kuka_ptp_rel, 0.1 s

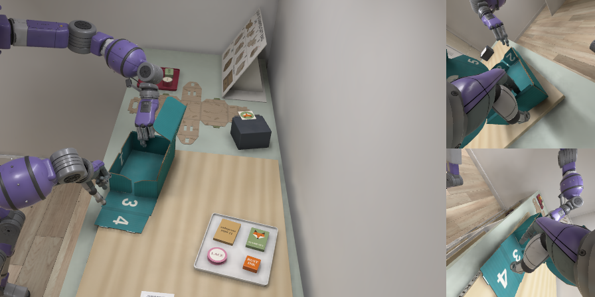R joints 64 53 -35 97 93 -71 -82, 523 -211 94, 43 7 -90, -16 99 1, 31, tips 15 15 125, 15 78 126, 6 44 74, -10 40 66. L joints 105 32 -91 63 118 -61 -79, 599 105 70, 17 0 -99, 12 99 2, 25, tips 15 -19 124, 16 -75 125, 5 -43 74, -10 -41 66. Torso joints 445. Base. Camera 794 -1258 1038, 4 81 -58, 99 3 10

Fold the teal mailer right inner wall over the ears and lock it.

R: PTP_REL {A1 -2.30, A2 1.89, A3 0.77, A4 2.10, A5 -0.69, A6 2.05, A7 -2.59}
R: GRIP(28.5)
R: SET_thumb({thumb_x -0.1, thumb_y 1.7, thumb_z -1.0})
R: SET_index({index_x 0.0, index_y -1.3, index_z -0.5})
L: GRIP(26.4)
